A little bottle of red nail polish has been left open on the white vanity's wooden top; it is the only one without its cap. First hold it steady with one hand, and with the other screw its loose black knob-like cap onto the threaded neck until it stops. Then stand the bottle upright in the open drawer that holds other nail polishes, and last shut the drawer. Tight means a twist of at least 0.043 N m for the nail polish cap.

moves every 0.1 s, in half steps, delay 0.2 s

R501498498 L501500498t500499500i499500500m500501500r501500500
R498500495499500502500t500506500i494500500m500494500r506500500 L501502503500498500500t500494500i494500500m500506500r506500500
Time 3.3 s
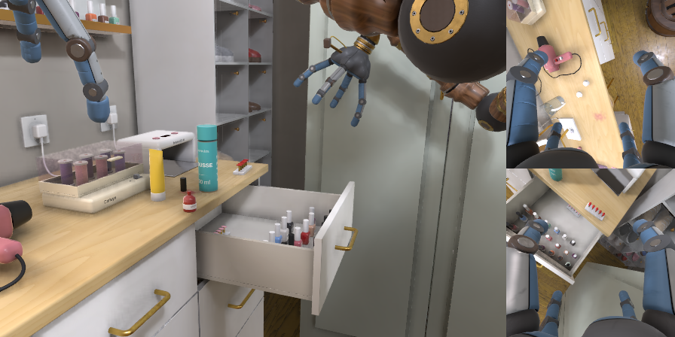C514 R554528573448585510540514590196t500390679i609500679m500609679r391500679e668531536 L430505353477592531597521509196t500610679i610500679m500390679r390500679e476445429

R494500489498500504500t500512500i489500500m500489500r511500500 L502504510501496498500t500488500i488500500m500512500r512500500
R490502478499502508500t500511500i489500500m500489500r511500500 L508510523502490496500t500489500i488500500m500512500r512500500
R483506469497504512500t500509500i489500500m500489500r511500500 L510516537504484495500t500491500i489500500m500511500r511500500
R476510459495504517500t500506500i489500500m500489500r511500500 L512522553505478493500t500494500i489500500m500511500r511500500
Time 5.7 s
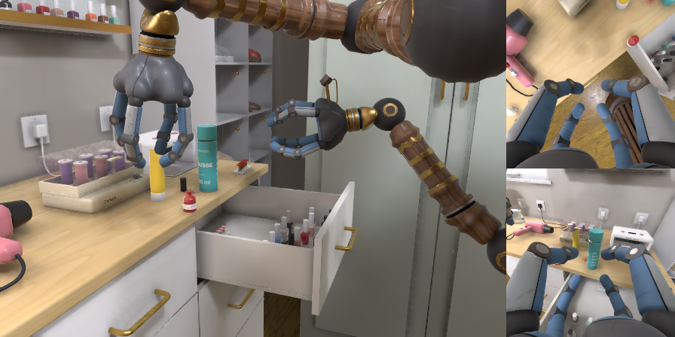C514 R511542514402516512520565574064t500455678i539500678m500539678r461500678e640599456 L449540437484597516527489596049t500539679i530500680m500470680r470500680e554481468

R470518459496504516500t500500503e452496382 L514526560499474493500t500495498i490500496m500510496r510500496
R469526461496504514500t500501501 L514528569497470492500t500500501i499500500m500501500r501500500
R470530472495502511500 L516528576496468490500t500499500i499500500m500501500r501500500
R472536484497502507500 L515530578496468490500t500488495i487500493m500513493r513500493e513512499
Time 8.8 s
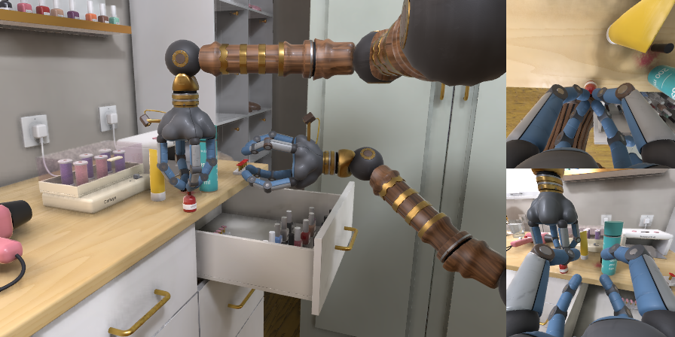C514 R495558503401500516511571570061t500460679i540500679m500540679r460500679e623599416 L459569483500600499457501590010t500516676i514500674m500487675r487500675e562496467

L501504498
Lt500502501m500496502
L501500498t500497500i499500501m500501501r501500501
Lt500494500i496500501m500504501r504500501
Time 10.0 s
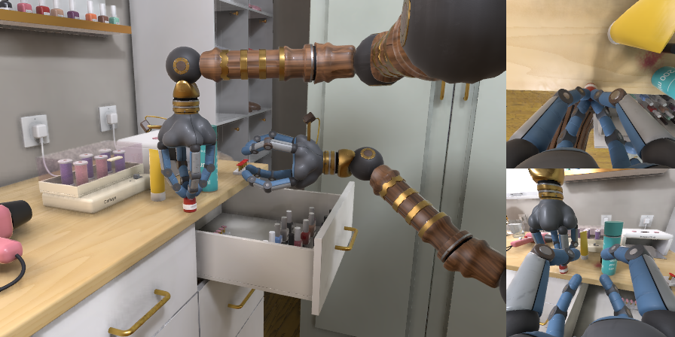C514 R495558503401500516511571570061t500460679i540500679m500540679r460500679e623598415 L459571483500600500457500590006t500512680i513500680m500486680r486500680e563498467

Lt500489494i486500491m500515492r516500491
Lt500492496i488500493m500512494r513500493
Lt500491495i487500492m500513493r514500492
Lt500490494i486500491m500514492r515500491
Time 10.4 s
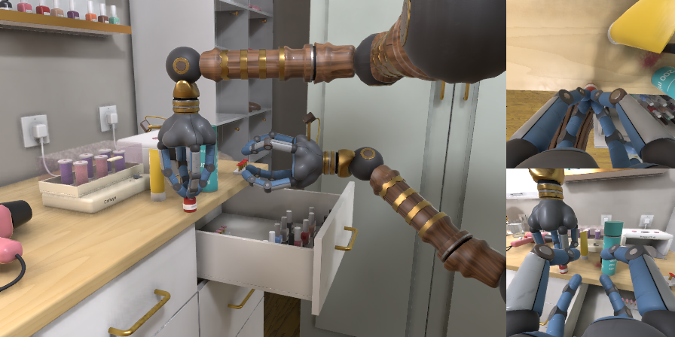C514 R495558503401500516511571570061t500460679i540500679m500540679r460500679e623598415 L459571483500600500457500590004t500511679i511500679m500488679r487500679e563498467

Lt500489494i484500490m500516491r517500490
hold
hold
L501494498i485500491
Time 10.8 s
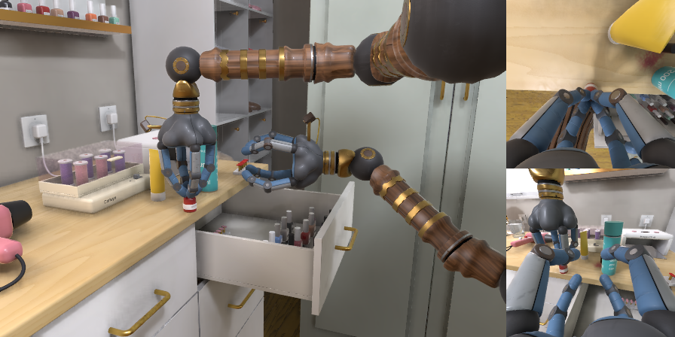C514 R495558503401500516511571570061t500460679i540500679m500540679r460500679e623598415 L459571483500600500457500590004t500511679i511500679m500488679r487501679e562498467

L501486498
L503472499
L507460503500498500500
L519448512500496500500
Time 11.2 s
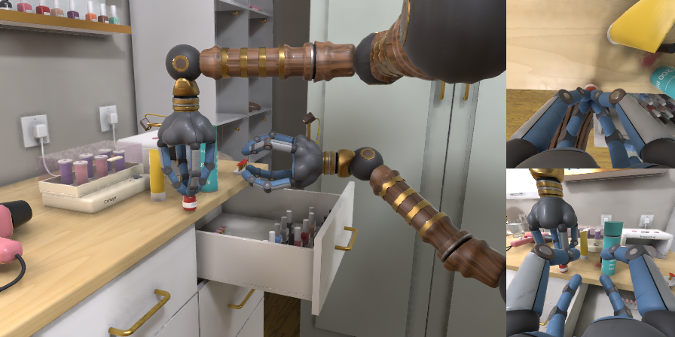C514 R495559503401500516511571570061t500460679i540500679m500540679r460500679e623598415 L459569483500600500457500590004t500511679i511500679m500488679r487501679e563497467

L530440521500494500500e522466499
L544440536500494500500e531462498
L552446546500492500500
L559452555500490500500
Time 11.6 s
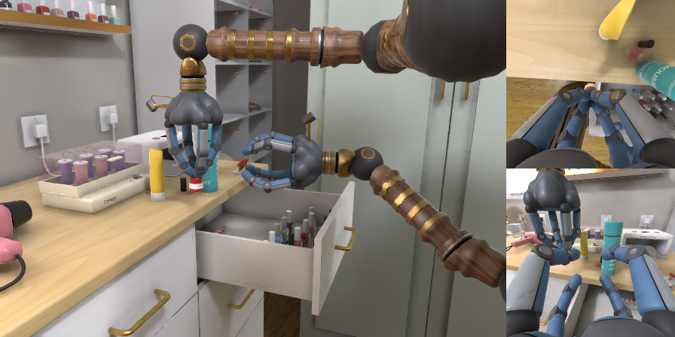C514 R495558503401500516511571570061t500460679i540500679m500540679r460500679e623598415 L464558487500600500454500589004t500511679i511500679m500488679r487501679e566491467

L561458561500490500500i485501491r516499491
L560466554501490498500e536482491
L559474540501490498500e532482492
L553482523501492498500e534490491
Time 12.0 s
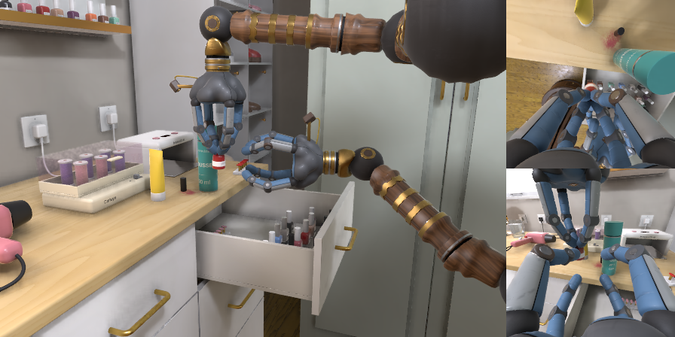C514 R495558503401500516511571570061t500460679i540500679m500540679r460500679e623598415 L477548499499600500448500585004t500511679i511500679m500488679r487501679e575486465

L549490508500492500500e534498491
L542494498500492500500
L534498492501494498500
L522498494501496498500
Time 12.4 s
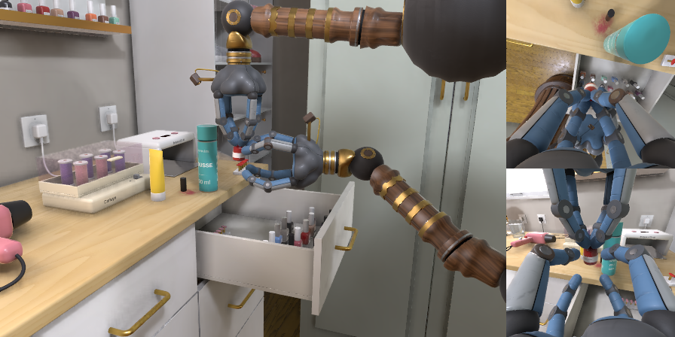C514 R495558503401500516511571570061t500460679i540500679m500540679r460500679e623598415 L489545504499600500442500581004t500511679i511500679m500488679r487501679e584484463

L512500497
L506500496500498500500
hold
hold
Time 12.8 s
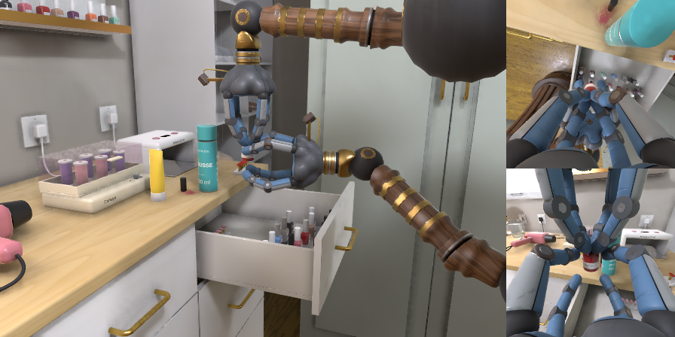C514 R495558503401500516511571570061t500460679i540500679m500540679r460500679e623598415 L494545503500600500440500580004t500511679i511500679m500488679r487501679e589484461

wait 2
Rt500505500i495500500m500495500r505500500
hold
Rt500505500i495500500m500495500r505500500
Rt500505500i495500500m500495500r505500500
Rt500505500i495500500m500495500r505500500
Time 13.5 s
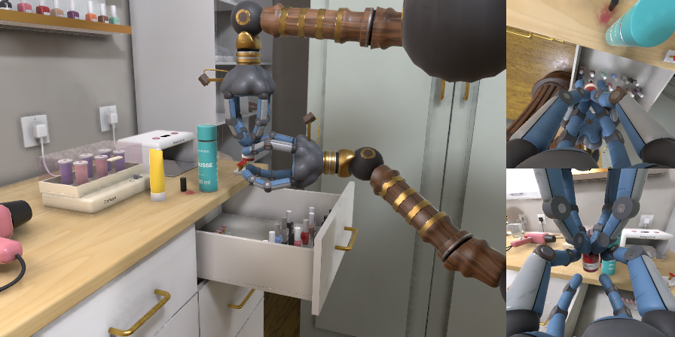C514 R495558503401500516511571570054t500463679i537500679m500537679r463500679e623598415 L494545503500600500439500580004t500511679i511500679m500488679r487501679e589484461

Rt500505500i495500500m500495500r505500500 Lt499489494i485502491m501515491r516498491
Rt500500499i500500499m500495500r505500500
Rt500499499i501500499m500495500r505500500
Rm500495500r505500500
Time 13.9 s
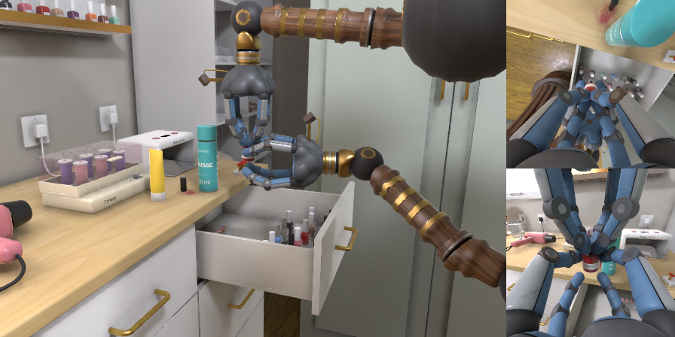C514 R495558503401500516511571570044t500468679i533500680m500532679r469500679e623598415 L494545503500600500439500580004t500511679i511500679m500488679r487501679e589484461

Rm500495500r505500500
Rm500495500r505500500
Rm500495500r505500500
Rm500494500r506500500
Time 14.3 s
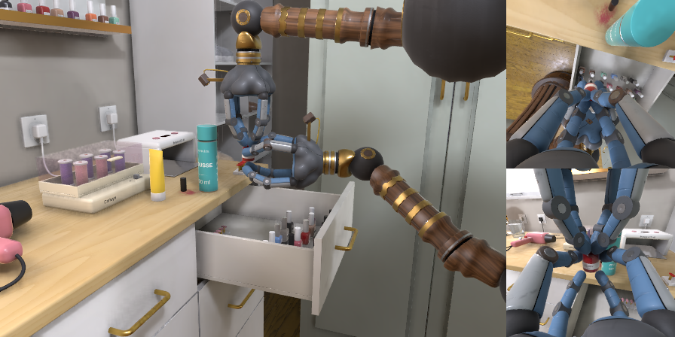C514 R495558503401500516511571570040t500466679i535501679m500526679r474500679e623598415 L494545503500600500439500580004t500511679i511500679m500488679r487500679e589484461

Rm500494500r506500500
Rm500494499r506500499
Rm500494499r506500499
Rm500494500r506500500
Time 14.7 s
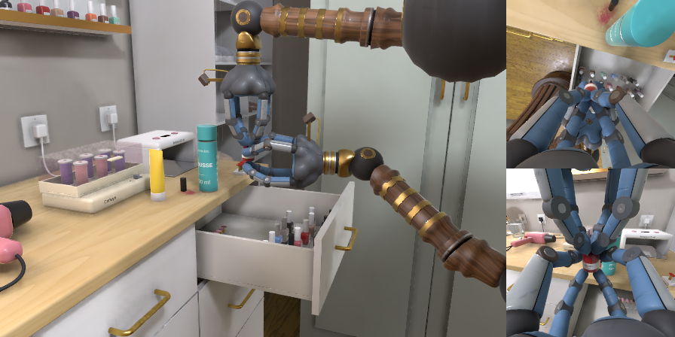C514 R495558503401500516511571570034t500466679i535501679m500520679r480500679e623598415 L494545503500600500439500580004t500511679i511500679m500488679r487500679e589484461

hold
Rm500495500r505500500
Rm500494499r506500499
Rm500493499r502500499 Lt499489493
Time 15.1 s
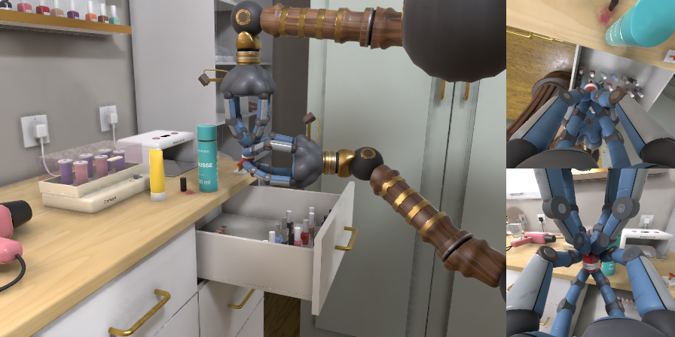C514 R495558503401500516511571570028t500466679i535501679m500514679r486500679e623598415 L494545503500600500439500580004t500511679i511500679m500488679r487500679e589484461

Rt500503499i496499499m500495497r505500497
Rt500506498i491499497m500491494r510500494
Rt500509496i487500495m500487491r514501491
Ri489500496
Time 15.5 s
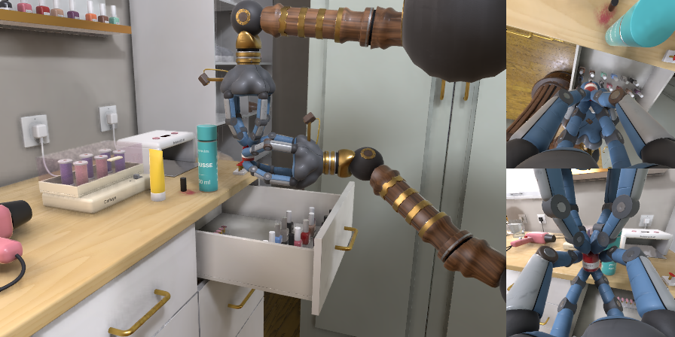C514 R495559503401500516511571570025t500466679i534500679m500511680r488499680e623598415 L494545503500600500439500579004t500511679i511500679m500488679r487500679e589484461

Rt500507497m499488493r513501493
Ri490499496r512501493
hold
hold
Lt499494497i493501496m500508496r508499496
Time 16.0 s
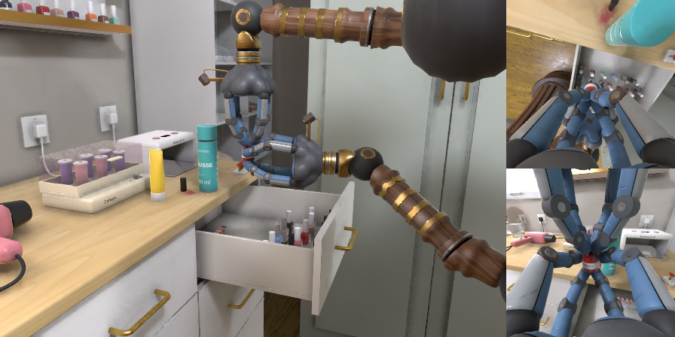C514 R495559503401500516511571570022t500468678i532501678m501510679r489499679e623598415 L494545503500600500439500580004t500511679i511500679m500488679r487500679e589484461

Lt500499500i499500500m500501500r501500500
Lt500501500i501500500m500499500r499500500
Lt500502500i502500500m500498500r498500500
Lt500502499i502500499m500498499r498500499
Lt500503499i503500499m500497499r497500499
Lt500504500i505500500m500496500r496500500
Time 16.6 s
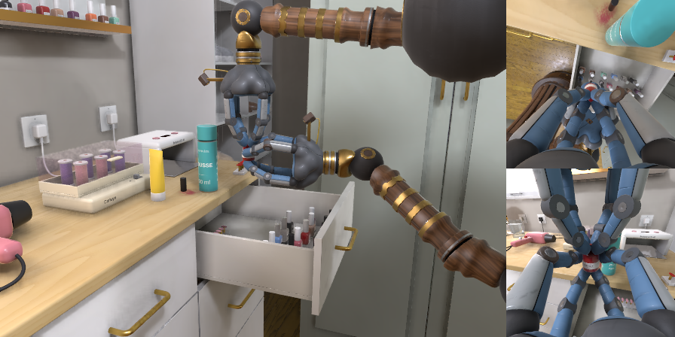C514 R495558503401500516511571570022t500468678i532501678m501510679r489499678e623598415 L494545503500600500439500579008t500513679i513500679m500486680r485500680e589484461

Lm500497500r497500500
Lr499500500
Rm498489493 Li501500500
L501494498t500505500i505500500m500495500r496500500
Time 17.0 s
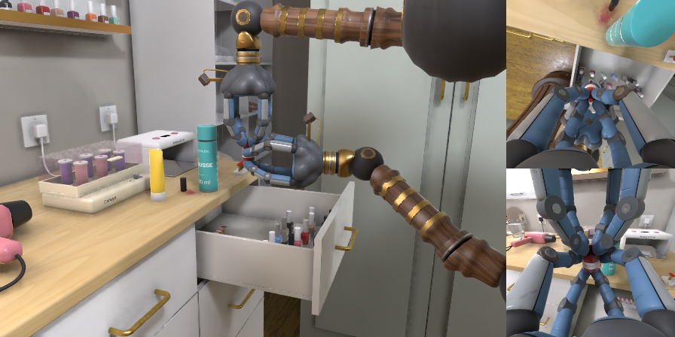C514 R495558503401500516511571570022t500468678i532501678m501510679r489499678e623598415 L494545503500600500439500580015t500517679i517500679m500482679r482500679e589484461

L501488498t500506500i506500500m500494500r494500500
L497478497
L489468495t500503500
L472464499499500497500e463476510
L450466501500500496500e437468517
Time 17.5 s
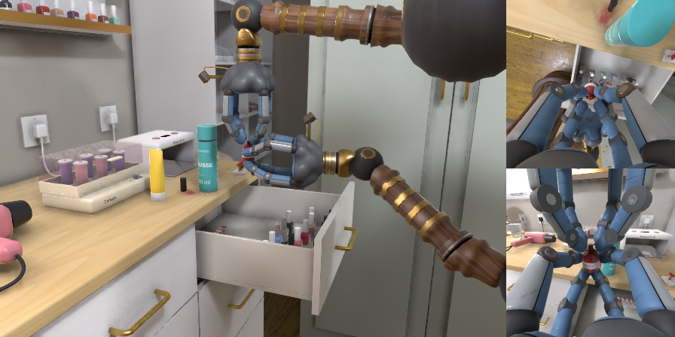C514 R495558503401500516511571570022t500468678i532501678m501510678r490499678e623598415 L494542503500600500439500580026t500523679i522500679m500477679r477500679e589483461

Ri490499495m498490494 L425472503500500494500
L407478504500500494500
L398478505501500492500
L396480504501500492500e374478510
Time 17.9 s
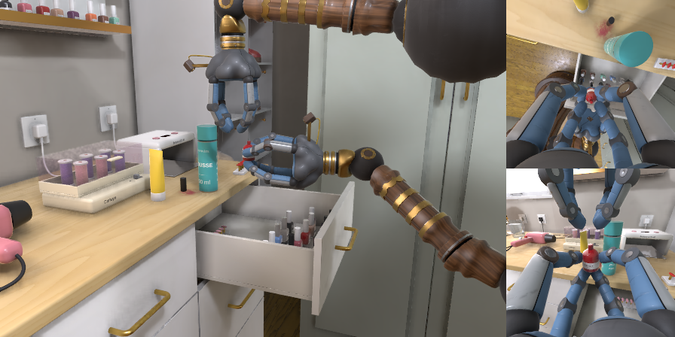C514 R495559503401500516511571570022t500468678i532501678m501510678r490499678e623598415 L483536504503600499439502579028t500524679i524500679m500476679r476500679e577478464

L404486507501500492500e377480502
L414494518503500493500e384494497
L430510533503500493500e386502493
L445526548502500490500e389508486
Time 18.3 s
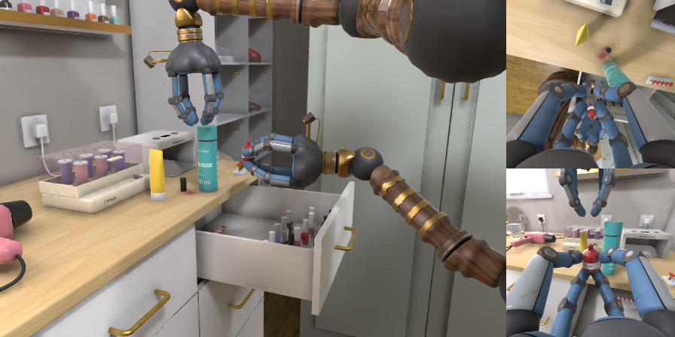C514 R495558503401500516511571570022t500468678i532501677m501510678r489499678e623598415 L461532507509600498440507580028t500524679i524500679m500476679r476500679e550473467

L459536552501500492500
L469544548503498493500
L484552539503498493500
Rt500507497m497490495 L496558524504500495500
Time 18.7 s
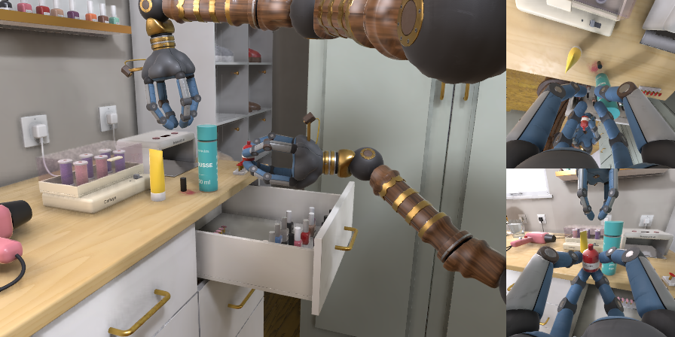C514 R495559503401500516511571570022t500468678i532501677m501510678r489499678e623598415 L448537516516599498441512580028t500524679i524500679m500476679r476500679e527475465

L505564513503500497500
L512566507503500497500e489534500
Rm500488493 L513564501e497532503
L511560500501500498500e496532498
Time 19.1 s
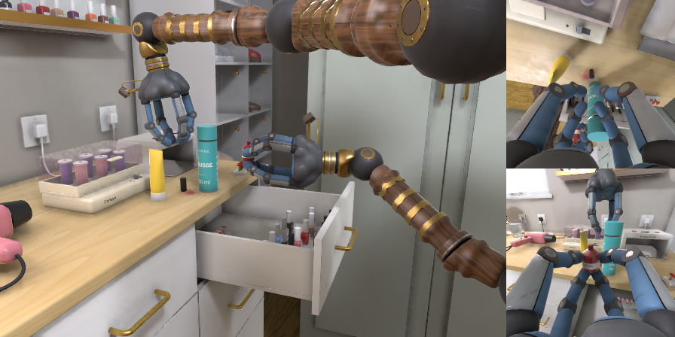C514 R495558503401500516511571570022t500468678i532501677m500510679r489499678e623598415 L446549523521598498441514579028t500524679i524500679m500476679r476500679e517482463

Re501502507 L509548499
L505534498
L505516498
L503504497
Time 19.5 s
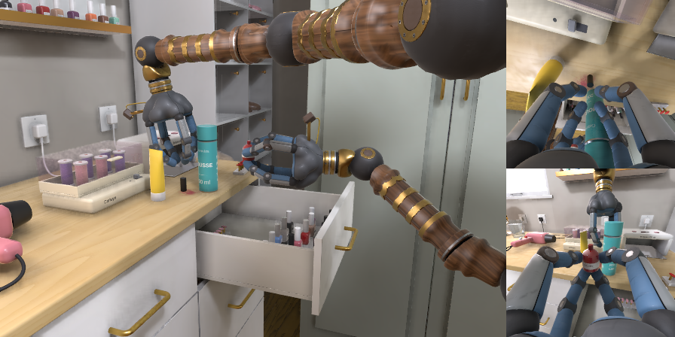C514 R495559503401500516511571570022t500468678i532501677m501510679r489499678e623597414 L448563523522597499441515579028t500524679i524500679m500476679r476500679e517488464

L503500497
Ri490498496m498488492
hold
hold
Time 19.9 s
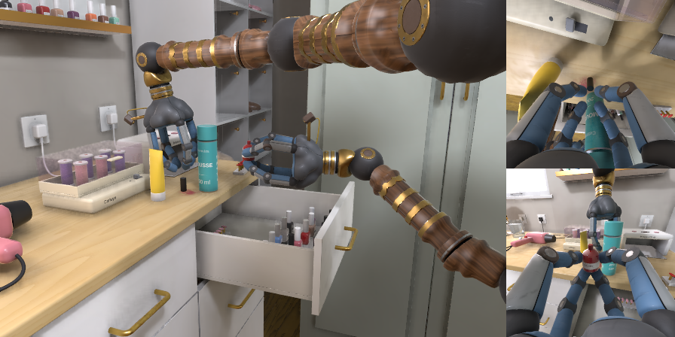C514 R495558503401500516511571570022t500468678i532501677m501510679r489499678e623598415 L448565523522597499441514579028t500524679i524500679m500476679r476500679e518490464

L503506497
L503514497
L503526497
L503532499
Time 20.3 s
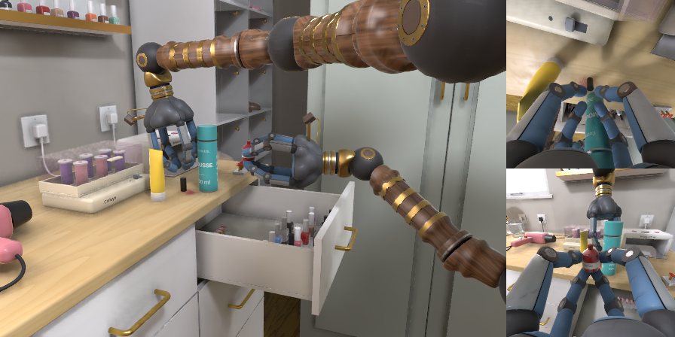C514 R495558503401500516511571570022t500468678i532500677m501510678r490499678e623598415 L448566523522597499441514579028t500524679i524500679m500476679r476500679e518490464

L503532499
L502528496
L502518496
L502510496e484502497
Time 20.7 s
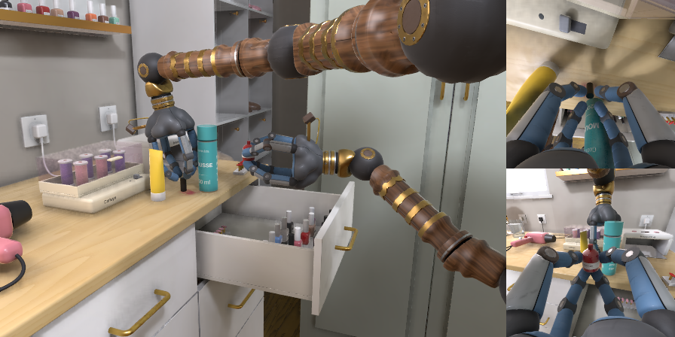C514 R495558503401500516511571570022t500468678i532500677m501510678r490499678e623598415 L449572524522597499441515580028t500524679i524500679m500476679r476500679e518494464

hold
L501498498
hold
Lt500495500i494500500m500505500r505500500
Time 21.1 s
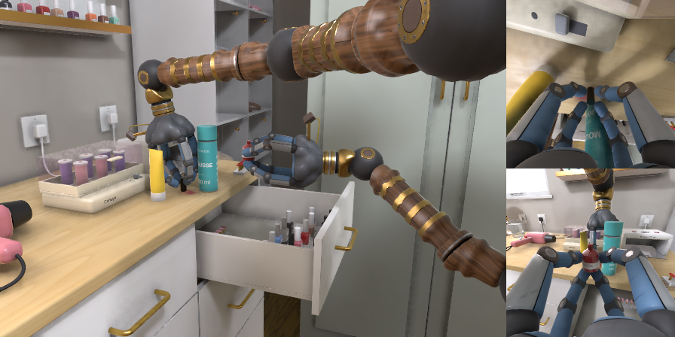C514 R495558503401500516511571570022t500468678i532500677m501510678r490499678e623597415 L448576523522597499441515580028t500524679i524500679m500476679r476500679e518495464

hold
Lt500494500i494500500m500506500r506500500
Lt500494500i494500500m500506500r506500500
Lt500495500i494500500m500506500r506500500
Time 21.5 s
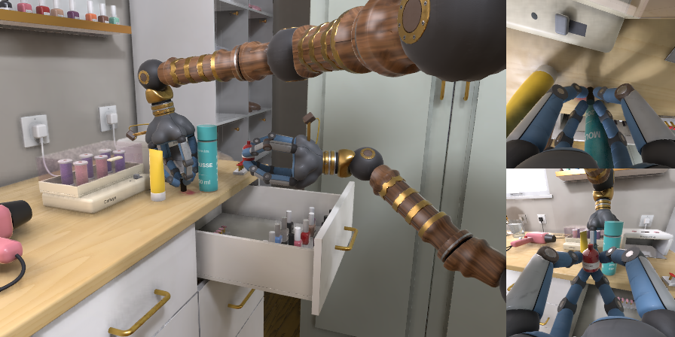C514 R495558503401500516511571570022t500468678i532500677m501510678r490499678e623597415 L449576523522597499441514580020t500520679i519500679m500480679r480500679e518495464

Lt500499499i494500499m500504499r506500499
Rt500508497i491498497m497488493 Lt500494497i491500495m500509495r509500495
Lt500489493i483500489m500517489r517500489
Lt500484490i477500484m500523485r523499484
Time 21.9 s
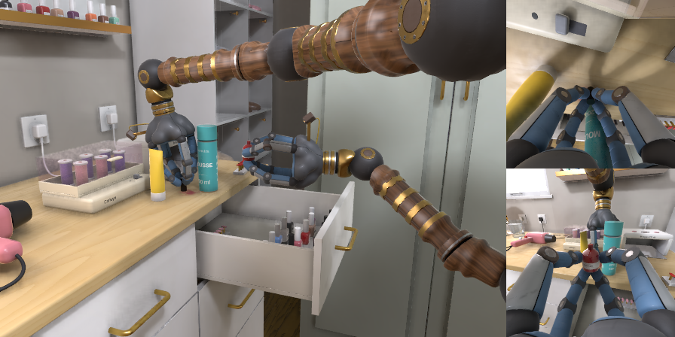C514 R495558503401500516511571570022t500468678i532500677m501510678r490499678e623597415 L449575523522597499441514580014t500517679i516500681m500483680r483500680e518495464

Rm499488493r512500493 Lm500521487r522499486
Lt500485491i478500486r521499487
Lt500486492
hold
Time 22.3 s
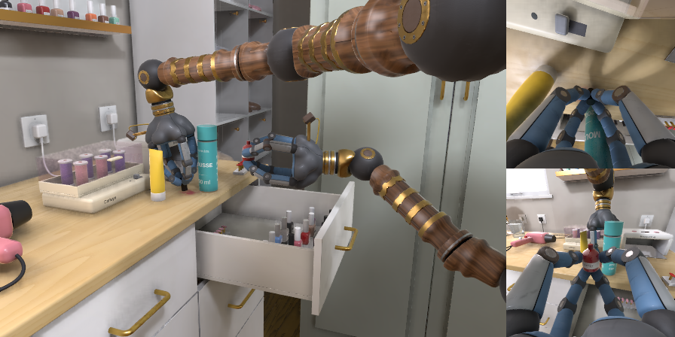C514 R495558503401500516511571570022t500468678i532500678m501510678r490499678e623597415 L448576523522597499441514579011t500515678i515500679m500485679r485501678e518495464

hold
L502492496
L502484496
Ri490499496r511500494 L501470498
L499456497
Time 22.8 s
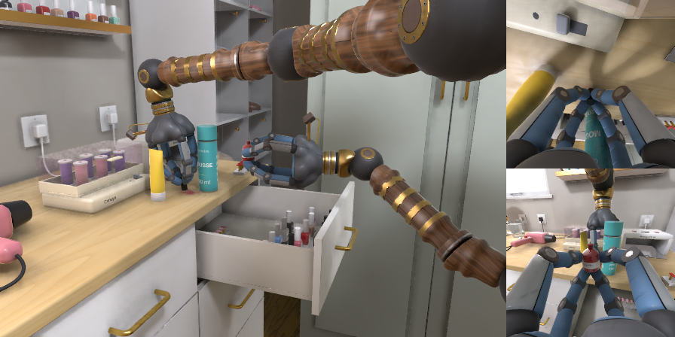C514 R495558503401500516511571570022t500468678i533500678m501510678r490499678e623597415 L448575523522597499441514579011t500515678i515500679m500485678r485501678e518495464

L496440494i478502486m499521487
L494430493
L492424494
L491422492e475460492
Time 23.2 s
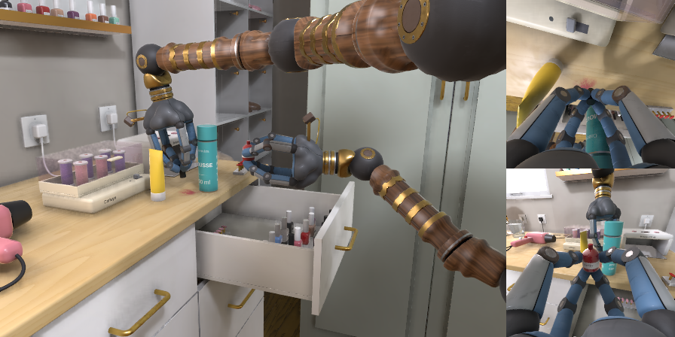C514 R495558503401500516511571570022t500468678i532500678m501510678r490499678e623597415 L448564523522598499441514580011t500515678i515500679m500485678r485501678e518490464

L494422489e482458492
L498424484e494460493
L512426472499498502500
L528430460501498503500
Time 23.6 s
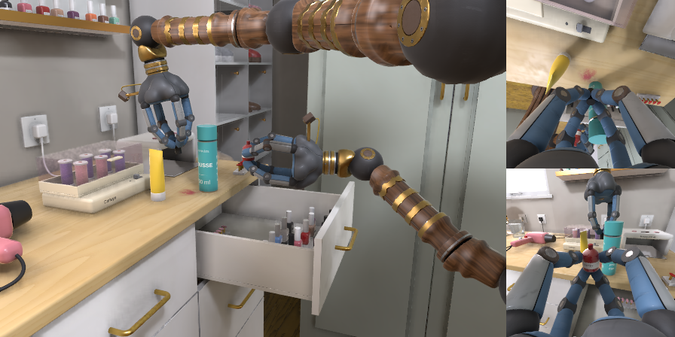C514 R495558503401500516511571570022t500468678i532500678m501510678r490499678e623598415 L446547521522598499441514580011t500515678i515500679m500485678r485501678e517481463

L545438450500498504500
L559448447498496506500e588470513
L573466457497496507500e599458507
Rt500508496m498487492r510500494 L582482470499496508500e607470504
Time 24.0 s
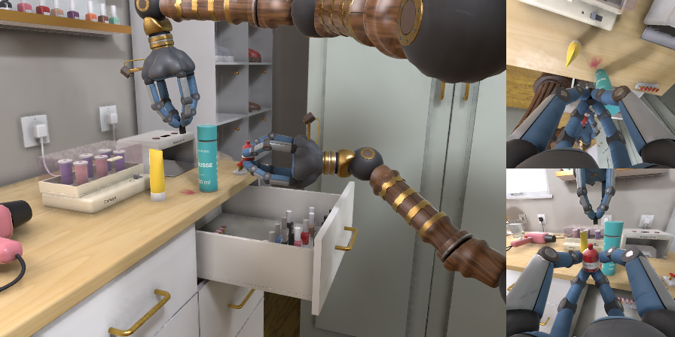C514 R495558503401500515511571570022t500468678i532500678m501510678r490499678e623598415 L452533512519598501439511578011t500515678i515500679m500485678r485501678e530473466

L591496480497496507500e606490501
L597506487497498507500e607506498
L599510487497498507500e607512493
L596510488497496507500e605516488
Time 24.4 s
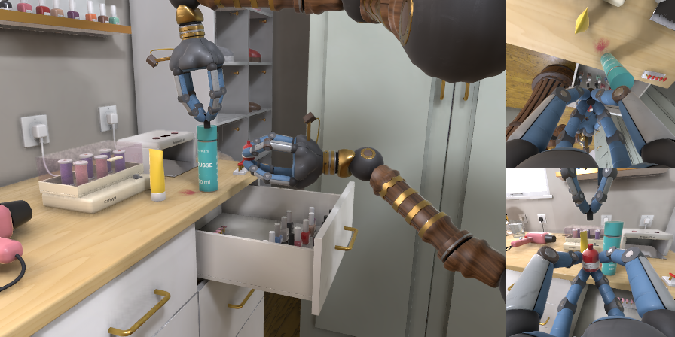C514 R495558503401500515511571570022t500469678i532500678m501510678r490499678e623598415 L470530506514599502436508576011t500515678i515500679m500485678r485501678e555466466

L585510490498496506500e589514485
L569514490498498506500e569512486
R499500497 L543516492498498504500m498520487r521498487e543512490
L521516496e519516497
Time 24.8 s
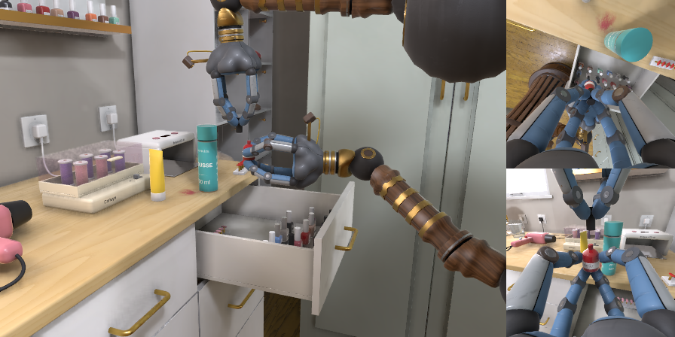C514 R496558503401500515511571570022t500469678i532500678m501510678r490499678e623598415 L490532504508600501433504574011t500515678i515500679m500485678r485501678e578468463

L508512497
L502508496
hold
L499500497
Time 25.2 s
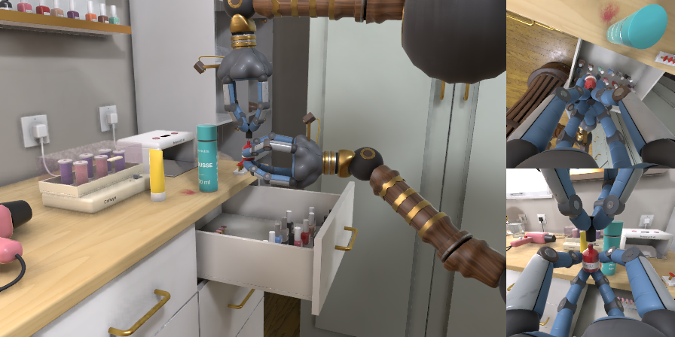C514 R495559503401500516511571570022t500469678i532500678m501510678r490499678e623598415 L494536503507600501433504574011t500515678i515500679m500485678r485500678e585471461

hold
Rm498486491r509501495
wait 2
L499500497501500498500
L497502497500500494500
L495504496
